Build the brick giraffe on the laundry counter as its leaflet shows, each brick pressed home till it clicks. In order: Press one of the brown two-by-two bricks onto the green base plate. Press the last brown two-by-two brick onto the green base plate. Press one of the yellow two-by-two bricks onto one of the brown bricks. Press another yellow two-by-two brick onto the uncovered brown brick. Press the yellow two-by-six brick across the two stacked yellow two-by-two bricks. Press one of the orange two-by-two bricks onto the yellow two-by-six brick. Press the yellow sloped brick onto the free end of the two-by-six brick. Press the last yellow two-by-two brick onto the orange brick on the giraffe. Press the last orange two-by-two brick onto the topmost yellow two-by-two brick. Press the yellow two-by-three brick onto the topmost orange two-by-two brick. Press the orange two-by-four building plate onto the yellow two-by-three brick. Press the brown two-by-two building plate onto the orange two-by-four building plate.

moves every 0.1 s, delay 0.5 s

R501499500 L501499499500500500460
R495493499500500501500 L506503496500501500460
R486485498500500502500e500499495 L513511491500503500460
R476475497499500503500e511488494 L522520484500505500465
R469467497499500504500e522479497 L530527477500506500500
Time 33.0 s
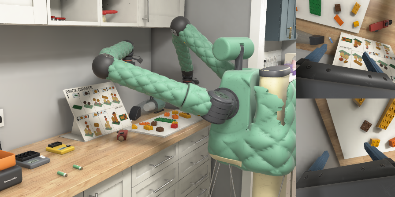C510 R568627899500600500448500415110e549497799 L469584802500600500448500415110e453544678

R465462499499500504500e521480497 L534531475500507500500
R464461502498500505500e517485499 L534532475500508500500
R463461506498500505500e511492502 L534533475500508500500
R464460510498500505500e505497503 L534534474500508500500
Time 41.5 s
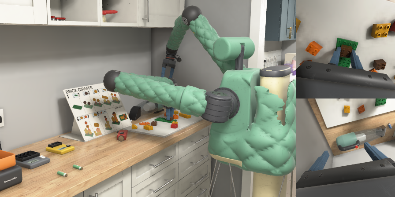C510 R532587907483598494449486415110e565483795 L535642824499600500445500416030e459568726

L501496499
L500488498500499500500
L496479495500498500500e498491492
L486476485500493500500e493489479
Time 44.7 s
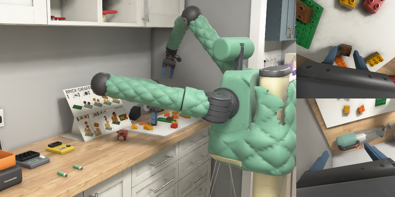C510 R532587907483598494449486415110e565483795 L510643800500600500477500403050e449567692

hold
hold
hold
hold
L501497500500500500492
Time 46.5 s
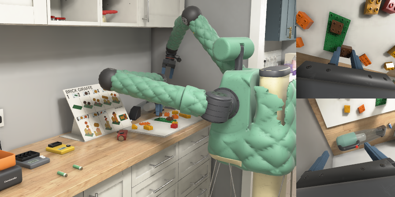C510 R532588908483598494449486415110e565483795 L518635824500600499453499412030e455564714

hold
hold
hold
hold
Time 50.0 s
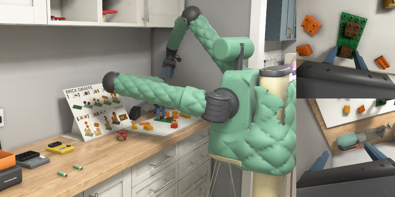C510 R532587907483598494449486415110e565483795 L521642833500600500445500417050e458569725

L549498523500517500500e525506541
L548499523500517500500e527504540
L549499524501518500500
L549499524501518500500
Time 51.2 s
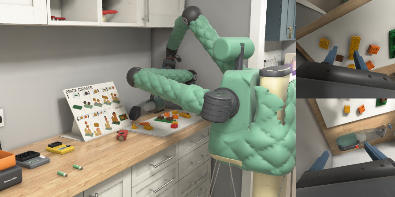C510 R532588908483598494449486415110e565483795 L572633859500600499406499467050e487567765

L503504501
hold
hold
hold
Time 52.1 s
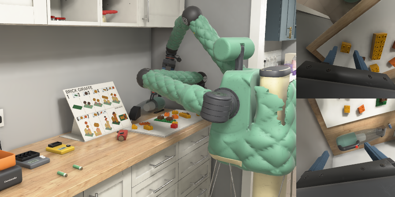C510 R532587907483598494449486415110e565483794 L586637867499600500401499483050e500570777

hold
hold
L501499499500500500473
L500499499
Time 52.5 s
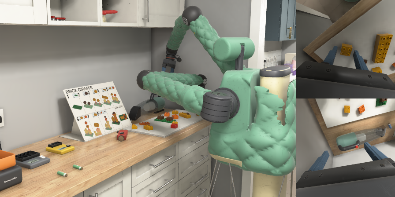C510 R532587908483598494449486415110e565483794 L586642867500600500401500483050e500573777

hold
hold
hold
hold
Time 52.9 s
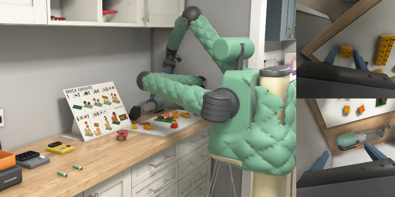C510 R532587907483598494449486415110e565483794 L586644867499600500401499483050e500574777

L500491498500501500492
L497479496500502500500e496494496
L487473488500506500500e487489488
L473475476500512500500e473492477
L461481467500517499500e462497467
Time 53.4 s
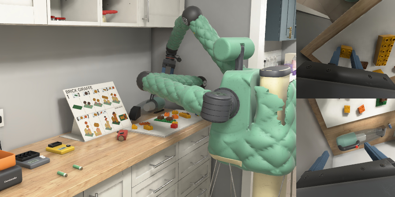C510 R532587907483598494449486415110e565483794 L586645867500600500401500483031e500574777

L456489463500518500500
L456494462500518500500
L457496462499519500500
L456496462499519500500e464504457
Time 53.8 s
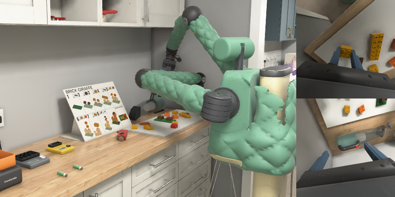C510 R532588908483598494449486415110e565483794 L583637864499600500401499489031e498571775

L456496462499518501500e466505456
L457495463500517501500e468506455
L459497464500517500500e471509456
L463498469500515500500e476507460
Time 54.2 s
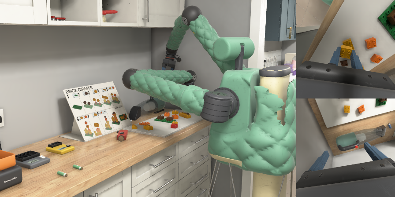C510 R532587907483598494449486415110e565483795 L565633849500600501401500515031e481569759

L470501474499513500500e482508468
L479504481499509500500
L488506489
L494506494
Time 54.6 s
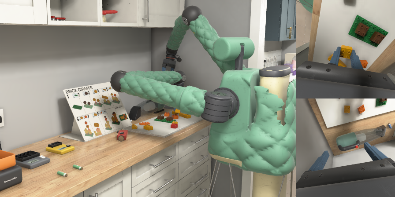C510 R532587907483598494449486415110e565483795 L546632834500600501408499540031e467570741

L498503497
hold
hold
hold
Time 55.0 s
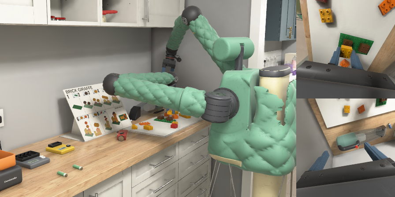C510 R532587907483598494449486415110e565483795 L535633825500600500416500555031e459572727

L499502498502500493500
L498505498504500486500
L498504498503500488500
L502501499501500497500
L505500500499500508500
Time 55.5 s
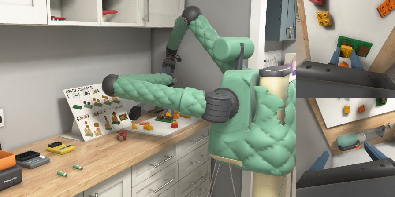C510 R532587907483598494449486415110e565483795 L534635824500600500416500555031e458573725

L505502500497500514500
L503506500497500511500
L501510499499500505500
L499510498
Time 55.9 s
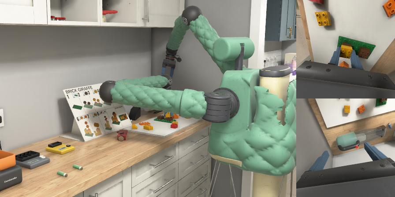C510 R532587907483598494449486415110e565483795 L533637823514599503417510555031e454581719

hold
hold
hold
L499504498
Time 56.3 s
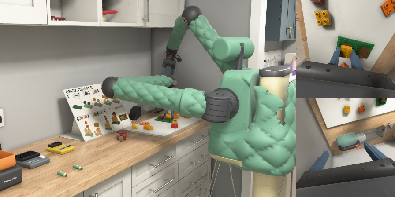C510 R533587907483598494449486415110e565483795 L534638824500600500416500555030e457575725

L499500498500500500520e499501498
hold
hold
hold
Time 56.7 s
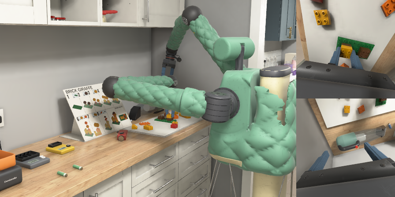C510 R532587907483598494449486415110e565483795 L534638824500600500416500555031e458576725

L501495499
L501487499
L501477497500498500500
L503470489500494500500
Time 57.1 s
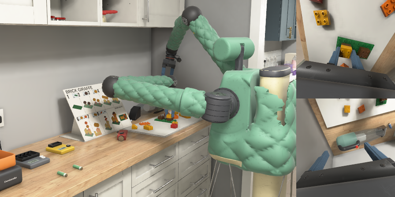C510 R532588908483598494449486415110e565483795 L534638824500600500416500555045e458575725

L505469480500491500500
L508483468500489500500e493490480
L511502460500488500500e491500478
L511513459500489500500e490505477
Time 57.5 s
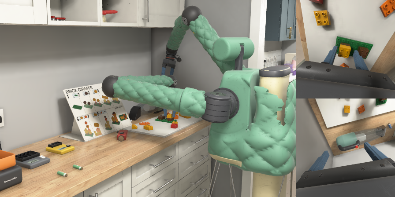C510 R532587907483598494449486415110e565483795 L534637824500600500416500555051e458574725

L509515464500491500500e491509480
L507515471500493500500
L506514479500495500500
L505513487499497500500
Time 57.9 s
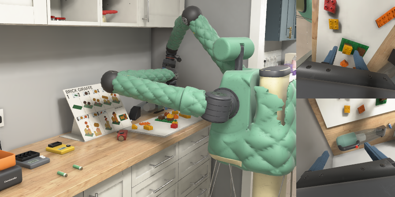C510 R532587907483598494449486415110e565483795 L536626816500600500410499544051e457567720

L502509493
L501505497
hold
L501499499
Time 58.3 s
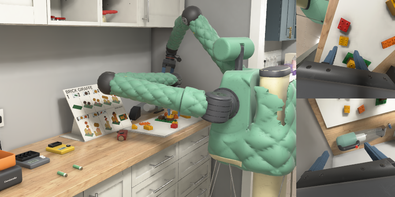C510 R532587907483598494449486415110e565483795 L540632802499600501405499532051e453569712

hold
L501500499
L500507499
L500515499
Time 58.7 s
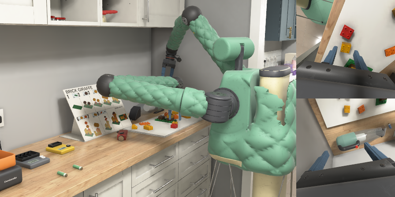C510 R532587907483598494449486415110e565483795 L541637798499600500404499529051e453571711

L500517499
L500513499
L501507499
hold
hold
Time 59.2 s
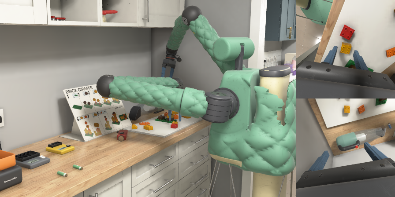C510 R532587907483598494449486415110e565483795 L541639798499600500404499529051e453572711

L500498499501500500473
hold
hold
L501499499
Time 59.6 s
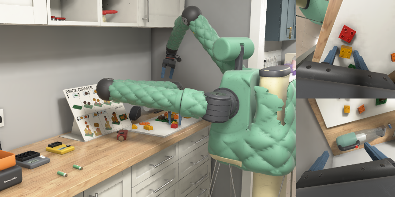C510 R532587907483598494449486415110e565483795 L541645798499600500404499529051e452576712

L501497499
L500485500500501500492
L498472504500502500500
L492464515500505500500e502483500
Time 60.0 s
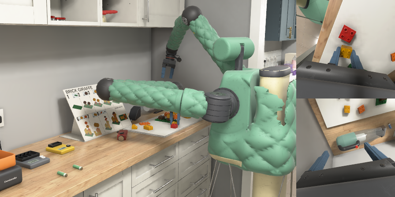C510 R532587907483598494449486415110e565483795 L541644798499600500404499529031e452576711

L485465528500509500500e504486506
L477473540500511500500e505493511
L474486546500510500500e506503517
L474496546500509500500e507508521
L476501543501509500500e507510521
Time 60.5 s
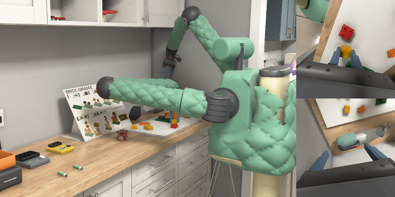C510 R532587907483598494449486415110e565483795 L540639799499600501405499531030e452573711

L481507534501508501500
L485512525501507501500
L492513514
L497512506
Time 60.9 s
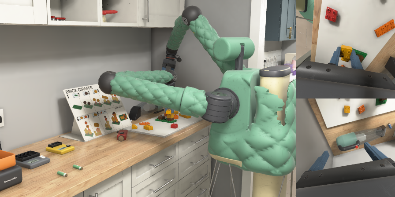C510 R532588907483598494449486415110e565483795 L532628814500600500410500543030e455568716

L499507501
hold
hold
hold
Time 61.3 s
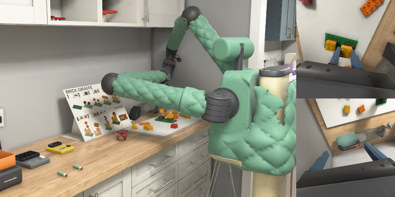C510 R532588908483598494449486415110e565483795 L523630829500600500415500553030e457572723

L501502497508500501500
L501504496515500503500
L499503498512500502500
L499500501503500501500
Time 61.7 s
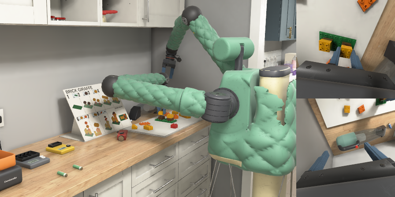C510 R532587907483598494449486415110e565483795 L522635832500600500416499554030e457574724

L500500503493500499500
L501502502486500497500
L501507501489500498500
L501511499e502508507
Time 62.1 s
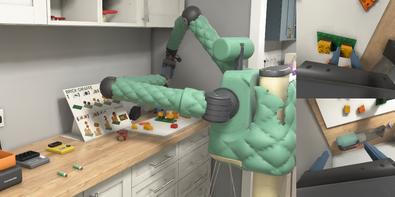C510 R532588908483598494449486415110e565483795 L522636831498599511416492554030e455575720

L500510498500500500500e499507500
hold
hold
hold
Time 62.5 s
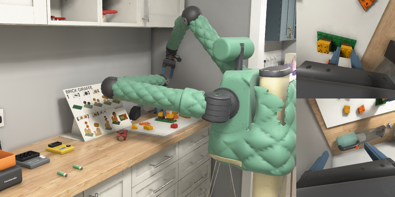C510 R532588908483598494449486415110e565483795 L522637832500600502416499554030e457576723

L500504498
L500500498500500500520
hold
hold
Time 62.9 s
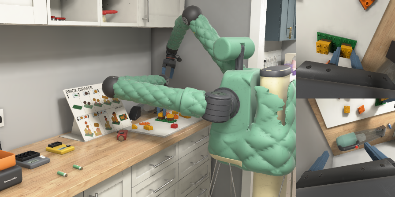C510 R533587907483598494449486415110e565483795 L522638833499600500416499554030e457575725

L501499498
L501495498
L502487499500499500500
L504479501500497500500
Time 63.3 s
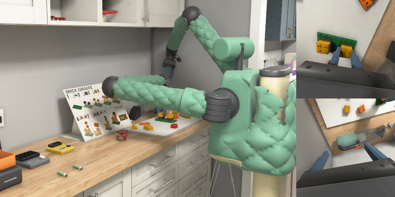C510 R532588908483598494449486415110e565483795 L521638833500600500416500554030e457576725

L511479505500491500500
L517484508500485500500
L522490511500482500500
L523494513500481500500e511495520
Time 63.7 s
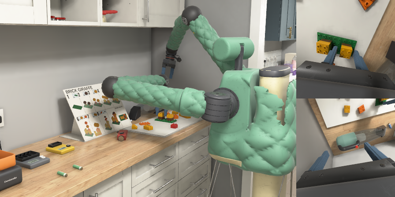C510 R532587907483598494449486415110e565483795 L521637832500600500416500554050e457575725

L525498513500481500500
L524500512501482500500
L523501512501482500500
L523501513500482500500
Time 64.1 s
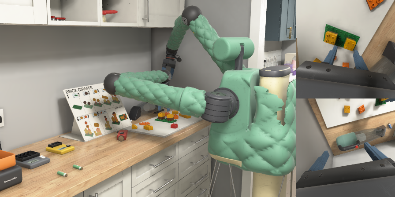C510 R532587907483598494449486415110e565483795 L526630835500600500409500541050e460571728

L524502513500482500500
L524502512500482500500e514501521
L524502513501482500500e514500520
L524502513501482500500e514500519
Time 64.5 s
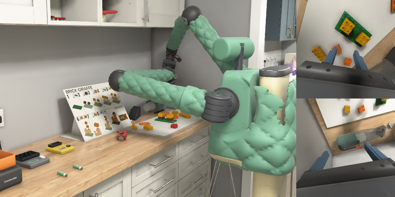C510 R532587908483598494449486415110e565483795 L536630841500600500401500515050e465569737

L524502512501482500500
L523503512500482500500
L522505512500483499500
L521507510500485499500
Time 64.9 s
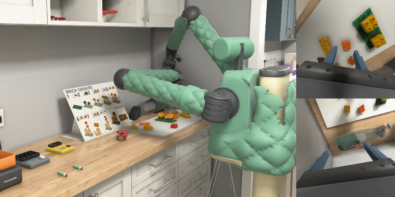C510 R532587908483598494449486415110e565483795 L546631847499600500401499488050e471568746

L514508507501491500500
L509507503
L503504500
L501500499500500500500
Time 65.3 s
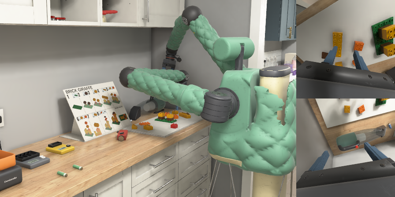C510 R532587907483598494449486415110e565483795 L556633853499600500407499463050e477566754

hold
hold
L501508499
L500516499
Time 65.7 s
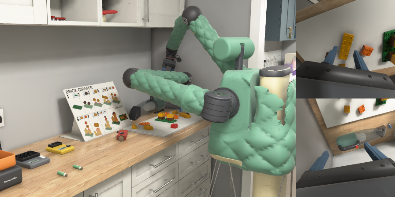C510 R532587908483598494449486415110e565483795 L561637856500600500412500453050e482568760

L500518499
L500512499
L501506498e500506501
L501501498e500501500
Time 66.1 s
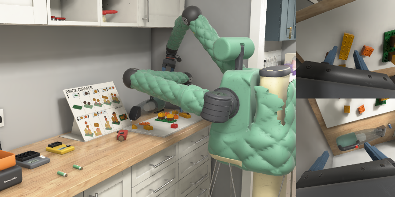C510 R532587907483598494449486415110e565483795 L561637856500600500412500453050e482568760

Le500504501
L500498499500500500473
hold
hold
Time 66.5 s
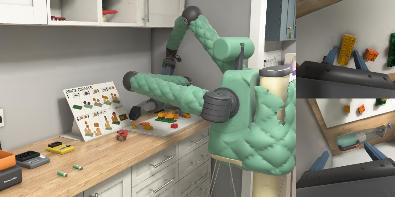C510 R532588908483598494449486415110e565483795 L561644856500600500412500453050e482572761

hold
L500496498
L499486497500498500492
L494474493500496500500
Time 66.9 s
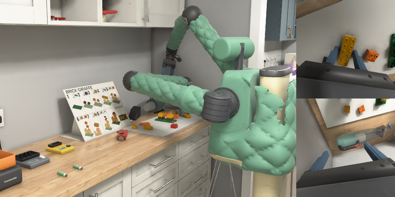C510 R532587907483598494449486415110e565483795 L561644856500600500412500453034e482572761

L482469483500490500500e485484479
L469471472500484500500
L461478465500482500500
L458484463500481500500
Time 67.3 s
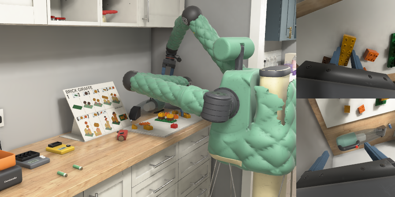C510 R532588908483598494449486415110e565483795 L561644856500600500412500452030e482572761

L459489464500482500500e473495457
L462491467500483500500e477495459
L468494471500486500500e480498463
L475497476499489500500
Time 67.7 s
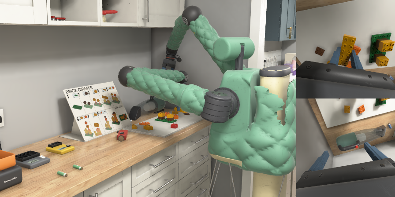C510 R532587907483598494449486415110e565483795 L552632848500600500422500438030e476565752

L483501484499494500500
L491505490
L496504495
hold
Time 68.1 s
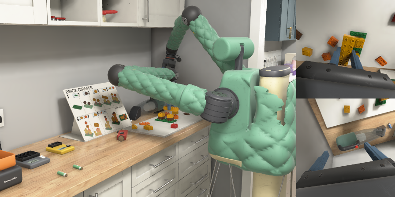C510 R532588907483598494449486415110e565483795 L535628834500600501440501420030e465561734

hold
hold
L502500499499500508500
L503502499498500515500
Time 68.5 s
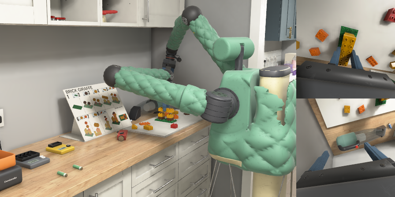C510 R532587907483598494449486415110e565483795 L529629829500600500446500416030e460561725

L502501500498500512500
L499500499
L496502498501500493500
L497505497503500486500
L497511497503500488500
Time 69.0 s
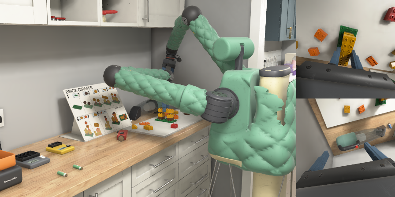C510 R532587907483598494449486415110e565483795 L528630828496600499446497416030e461560725

L500515498e494518496
L501515499500500500500
hold
hold
